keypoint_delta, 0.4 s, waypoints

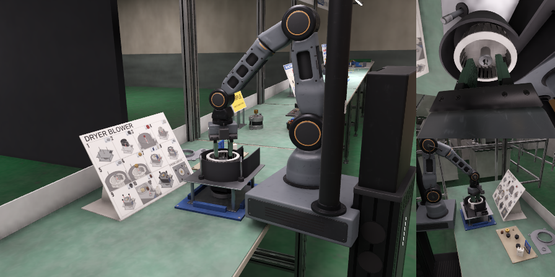R 39 379 1205, -1 100 0, 100 1 7, 37. Base. Camera 550, -1 26 96, 100 3 0

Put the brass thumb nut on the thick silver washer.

R510455549495500485503501514 B500500500
